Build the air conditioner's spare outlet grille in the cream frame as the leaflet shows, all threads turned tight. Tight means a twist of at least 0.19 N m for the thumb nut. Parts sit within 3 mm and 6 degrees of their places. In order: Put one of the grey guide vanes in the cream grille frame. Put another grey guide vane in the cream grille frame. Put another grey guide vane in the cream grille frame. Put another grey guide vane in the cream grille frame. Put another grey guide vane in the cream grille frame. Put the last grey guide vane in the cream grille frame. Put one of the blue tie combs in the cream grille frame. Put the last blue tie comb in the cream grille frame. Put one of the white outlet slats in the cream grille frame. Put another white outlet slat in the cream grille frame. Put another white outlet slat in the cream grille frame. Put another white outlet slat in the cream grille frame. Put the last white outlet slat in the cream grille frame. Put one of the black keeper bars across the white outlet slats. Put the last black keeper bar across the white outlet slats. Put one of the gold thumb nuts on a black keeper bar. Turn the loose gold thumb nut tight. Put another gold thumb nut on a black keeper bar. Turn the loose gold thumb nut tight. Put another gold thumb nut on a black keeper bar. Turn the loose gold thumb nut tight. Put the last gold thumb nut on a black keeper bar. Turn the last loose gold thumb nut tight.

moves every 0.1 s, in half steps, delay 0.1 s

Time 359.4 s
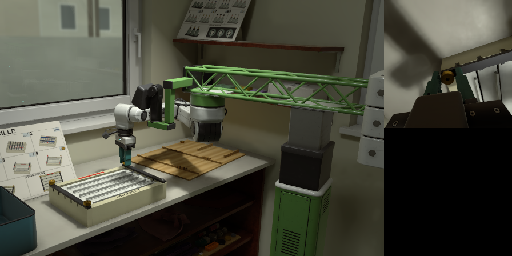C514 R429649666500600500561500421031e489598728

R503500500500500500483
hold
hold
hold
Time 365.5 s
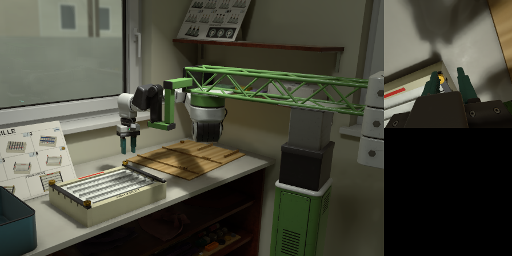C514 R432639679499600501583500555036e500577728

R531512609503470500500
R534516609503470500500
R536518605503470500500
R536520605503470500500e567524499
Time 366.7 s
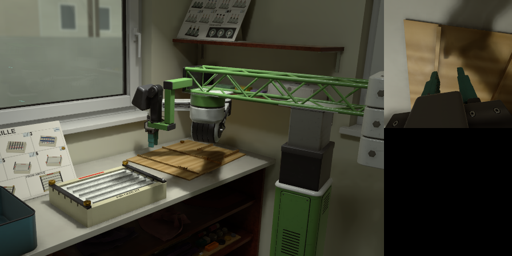C514 R455651746498600503533497594036e540593729

R544520602503470500500
R544518602503470500500
R546518603503472500500
R546516603503472500500e497506500
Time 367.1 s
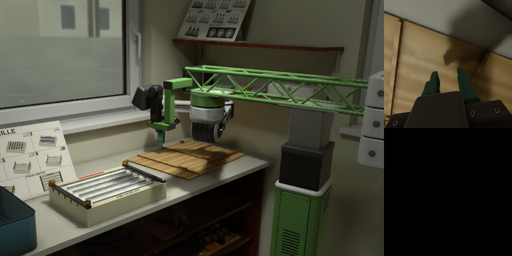C514 R465655768498600504512496599036e544596728

R547514601504470498500
R550510601504470498500
R553508601503470500500
R555500598503470500500e471502508
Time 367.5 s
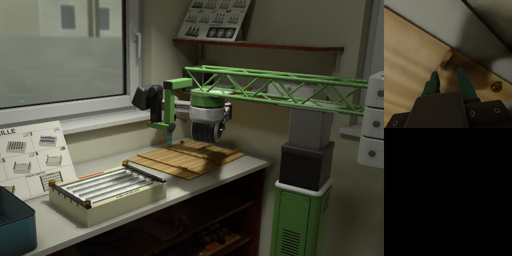C514 R475658790498600505491495599036e541599729

R558496594504470498500e465494508
R557492589504472498500e454494510
R555494582503474500500e443500511
R540498562503480500500e445502508
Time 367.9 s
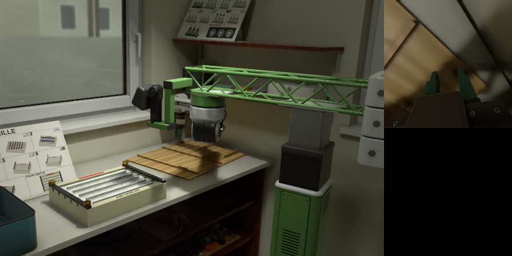C514 R488658809497600505471494595036e534599731

R526502541503486500500
R511500522
hold
hold
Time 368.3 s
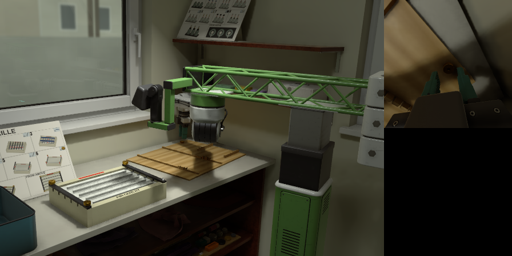C514 R493658817497600506463493593036e524599732

hold
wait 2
R498500499
hold
hold
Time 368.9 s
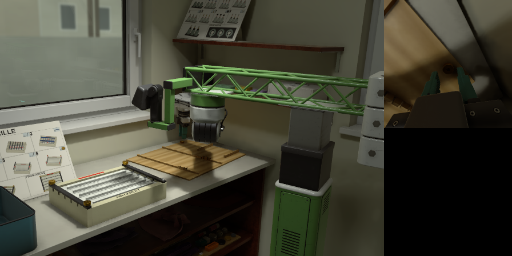C514 R493658817497600507463493592036e524599732

hold
R497518500
R498534503
R498540503
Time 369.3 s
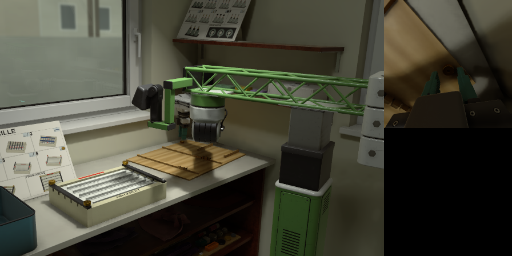C514 R492661817497600506463493593036e524600732

R499532502501502498500
R500520500
hold
hold
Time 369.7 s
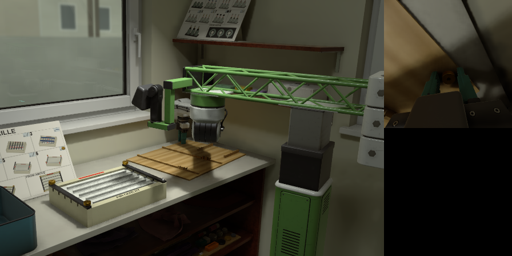C514 R492666817498600507463493593036e522604732

R500500500500500500464
hold
hold
hold
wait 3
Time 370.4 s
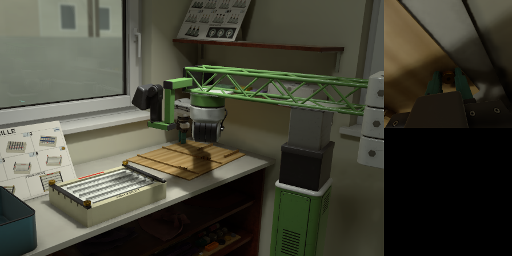C514 R492666817498600507463493593024e522604732

hold
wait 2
R498480496500498500500
R494464488500494500500
R482456471500484500500e547470496
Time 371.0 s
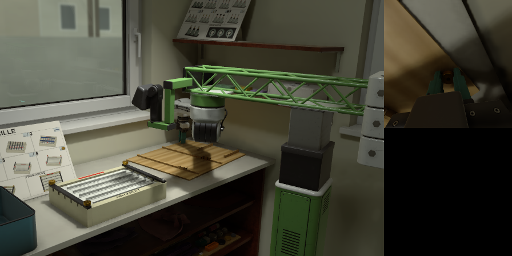C514 R492665817498600507463493593023e522603732

R469464450498476499500
R457476432500468497500
R452488426500462497500
R453494424497460498500
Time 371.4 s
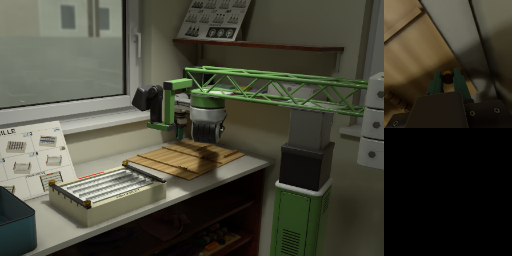C514 R486658808498600507448493585023e533598731

R454496423497462498500e529492492
R457496420498462499500e529490492
R458496418498462499500e522492495
R458498418498462499500
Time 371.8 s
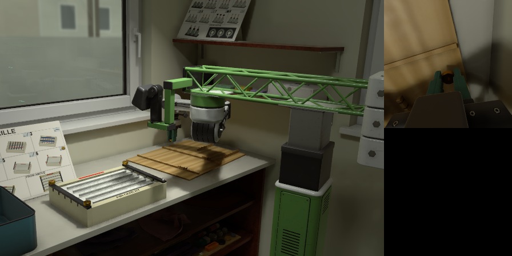C514 R476657791498600506426495567023e541597729

R458496418500460497500
R461494418500460497500
R463494417497462498500e504490498
R463496417497462498500
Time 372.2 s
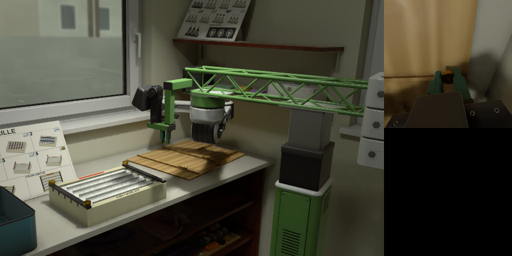C514 R468656774498600505410496544023e544597728

R462496416498462499500
R462494416498462499500
R465494416498462499500e486496504
R465496416498462499500e483492505
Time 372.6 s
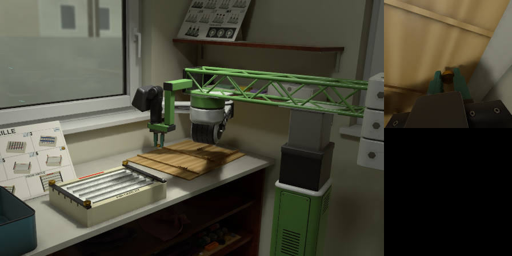C514 R460655756499600504401498517023e543596728

R463496415498462499500e481492505
R463498415497460498500e472496506
R465492416498460499500e468494508
R466494417498462499500e468498508
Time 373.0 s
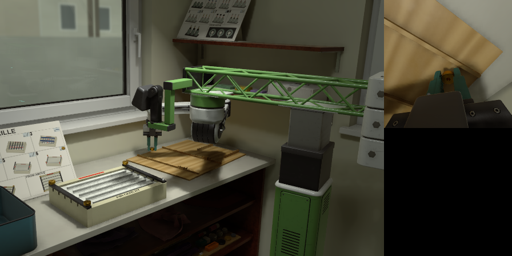C514 R452655738499600503401499489023e539594729

R466496417498462499500e461496507
R466502414498462499500e461500507
R467496415498462499500e454498507
R470496415498462499500e454498507
